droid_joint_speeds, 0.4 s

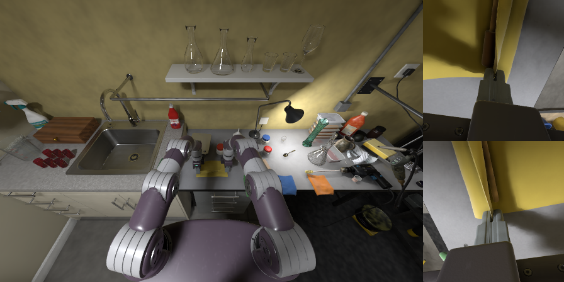R joints -9 82 1 59 2 48 -83, 525 -108 836, -19 0 -98, 98 1 -19, 2. L joints -11 83 1 58 4 50 -81, 516 90 835, -22 -1 -98, -98 -1 22, 2. Torso joints 824. Base. Head 0 48. Camera 24 0 1698, 67 0 -75, 0 -100 0

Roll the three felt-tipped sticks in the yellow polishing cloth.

[0.00, 0.05, -0.01, -0.06, 0.00, 0.01, 0.00, 1.00, 0.00, 0.05, -0.02, -0.06, 0.00, 0.02, 0.00, 0.98, 0.000, 0.000, 0.000, 0.000, 0.00, 0.00]
